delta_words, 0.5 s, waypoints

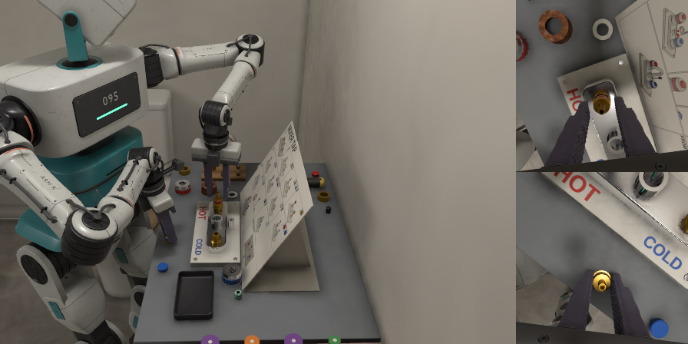R -221 814 957, 16 98 10, 53 0 -85, 24. L -95 748 1070, 1 100 5, 99 0 -15, 36. Base. Camera 840, 2 53 85, 100 -3 0

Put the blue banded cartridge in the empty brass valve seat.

R right 60 up 63 near 17 cw 29 close 6 L right 53 up 82 away 19 tipaway 1 cw 22 B500500500
